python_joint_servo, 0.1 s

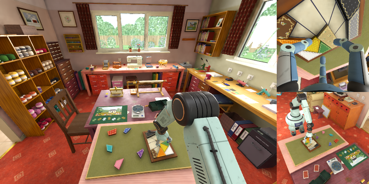R joints -2 42 103 -30 24 80, 535 -35 71, 16 -20 -97, 60 -76 25, 64, tips 0 -40 147, 34 20 147, -35 20 146. Torso joints 317. Base. Head -6 30. Camera 59 201 794, 86 -9 -50, -10 -99 0
arm.servo_j([-0.029, 0.737, 1.805, -0.532, 0.419, 1.403])
arm.gripper.move(0.064)
arm.move_thumb(0.000, -0.040, 0.147)
arm.move_index(0.034, 0.020, 0.147)
arm.move_middle(-0.035, 0.020, 0.146)
torso.move(0.317)
base.move(0.000, 0.000, 0.000)
head.move(-0.102, 0.521)

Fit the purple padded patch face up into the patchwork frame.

arm.servo_j([-0.030, 0.767, 1.802, -0.578, 0.391, 1.451])
arm.gripper.move(0.065)
arm.move_middle(-0.035, 0.021, 0.147)
